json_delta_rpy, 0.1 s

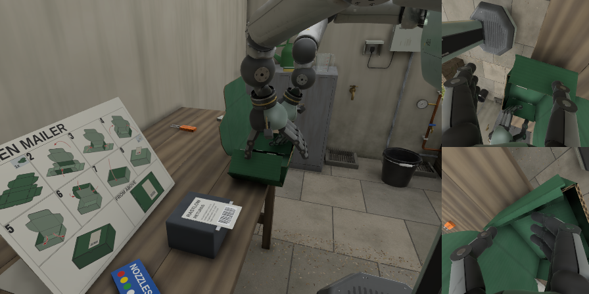R 528 -80 75, 40 -3 -92, -76 55 -35, 58, tips 0 -42 144, 23 35 146, 0 34 146, -23 34 146. L 472 170 136, -19 -25 -95, 97 10 -22, 126, tips 0 76 145, 23 -74 147, 0 -74 147, -23 -74 147. Base. Camera 384 833 460, 31 -85 -43, -94 -34 -1

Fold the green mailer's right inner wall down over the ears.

{"right": {"grip": 0.34}, "left": {"position": {"x": 0.3, "y": 7.8, "z": -17.6}, "rotation": {"roll": -1.8, "pitch": 0.1, "yaw": 0.0}}}
